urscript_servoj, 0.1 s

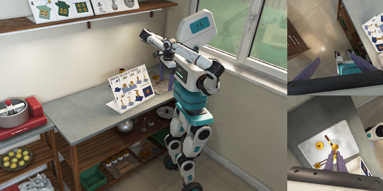R joints 123 30 85 120 -110 -66 47, 41 -578 192, -1 1 -100, 25 97 0, 11. L joints 151 38 -111 104 140 -99 61, 333 167 452, 0 0 -100, 0 -100 0, 128. Torso joints 401. Base. Camera 956 1436 1222, -30 -80 -52, -94 33 5
servoj([2.1393, 0.5291, 1.4835, 2.0950, -1.9182, -1.1539, 0.8233]) # right
rq_move(232) # right
servoj([2.6394, 0.6635, -1.9286, 1.8083, 2.4358, -1.7366, 1.0643]) # left
rq_move(0) # left
set_torso([0.401])
set_base([0.000, 0.000, 0.0000])

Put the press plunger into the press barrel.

servoj([2.1129, 0.4278, 1.5045, 2.0242, -1.9593, -1.2186, 0.9955]) # right
rq_move(255) # right
servoj([2.6393, 0.6640, -1.9285, 1.8066, 2.4368, -1.7376, 1.0633]) # left
set_base([0.000, 0.000, -0.0002])
